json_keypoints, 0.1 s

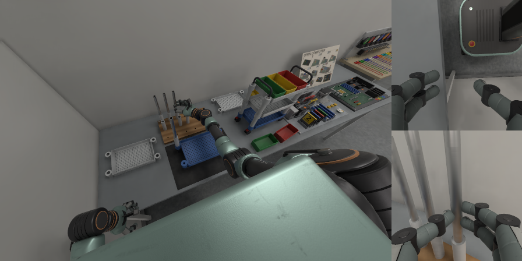R 737 -144 159, 85 49 -18, 50 -87 0, 7, tips 0 -11 144, 12 13 147, -12 12 146. L 236 219 63, 4 -16 -99, -99 10 -5, 46, tips 0 32 146, 12 -31 147, -12 -31 147. Base. Head -22 55. Camera 119 -27 755, 53 -22 -82, -37 -93 0
{"right": {"points": [634.8, -202.4, 180.4, 730.6, -132.0, 159.4, 743.9, -155.2, 159.4], "thumb": [0.0, -11.5, 144.0], "index": [11.5, 13.0, 146.6], "middle": [-11.5, 11.6, 146.2]}, "left": {"points": [232.1, 237.5, 181.6, 203.6, 222.0, 61.5, 268.9, 215.2, 64.9], "thumb": [0.0, 31.7, 145.7], "index": [11.5, -31.0, 146.6], "middle": [-11.5, -31.2, 146.9]}, "base": [0.0, 0.0, 0.000], "head": [-0.384, 0.960]}

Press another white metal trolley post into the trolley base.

{"right": {"points": [634.9, -202.3, 180.5, 732.4, -134.8, 159.5, 742.4, -152.2, 159.5], "thumb": [0.0, 20.9, 122.5], "index": [11.5, -17.1, 130.6], "middle": [-11.5, -15.0, 131.6]}, "left": {"points": [232.0, 237.3, 181.6, 203.7, 221.8, 61.5, 268.6, 215.0, 64.9], "thumb": [0.0, 31.6, 145.8], "index": [11.5, -31.7, 146.4], "middle": [-11.5, -31.4, 147.0]}, "base": [-0.3, 0.1, 0.000], "head": [-0.383, 0.960]}
